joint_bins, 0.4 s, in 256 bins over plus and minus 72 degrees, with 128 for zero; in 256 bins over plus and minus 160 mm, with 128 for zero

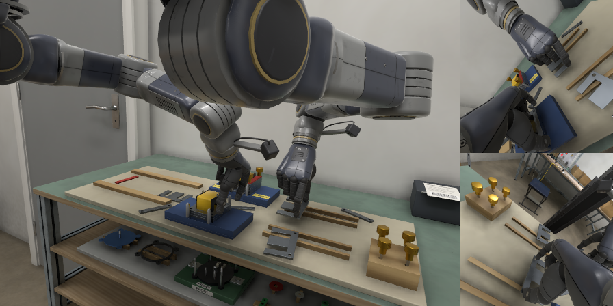R joints 22 84 -99 52 105 -104 -148, 513 -185 55, 14 -1 -99, -99 1 -14, 43, tips 15 7 124, 15 85 125, 6 45 63, -10 42 56, -22 41 51. L joints -5 83 -102 99 48 -98 102, 400 -53 70, 0 18 -98, -100 0 0, 45, tips 15 -6 124, 15 -88 126, 6 -44 74, -10 -40 66, -21 -39 59. Torso joints 562. Base. Camera -157 -336 329, 86 45 -23, 47 -88 4

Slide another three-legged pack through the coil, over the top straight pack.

129 130 130 129 129 125 129 74 128 128 128 128 128 128 128 128 128 128 128 128 128 128 128 141 132 136 142 128 133 131 121 128 128 128 128 128 128 128 128 128 128 128 128 128 128 128 128 128 128 128
